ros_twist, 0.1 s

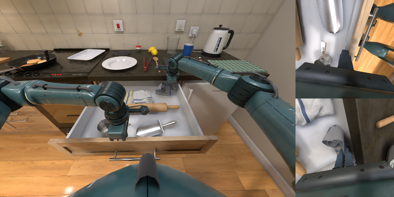R 690 -140 106, 44 0 -90, 90 -1 44, 4. L 313 92 102, 3 0 -100, -100 0 -3, 0. Base. Head 0 41. Camera 114 0 473, 75 0 -66, 0 -100 0

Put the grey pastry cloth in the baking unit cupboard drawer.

right_twist: {linear: {x: -0.050, y: 0.002, z: -0.001}, angular: {x: 0.00, y: 0.00, z: 0.00}}
right_gripper: {position: 0.000}
left_twist: {linear: {x: 0.000, y: 0.000, z: 0.000}, angular: {x: 0.00, y: 0.00, z: 0.00}}
left_gripper: {position: 0.000}
cmd_vel: {linear: {x: 0.000, y: 0.000}, angular: {z: 0.00}}
head: {pan: 0.00, tilt: 0.00}
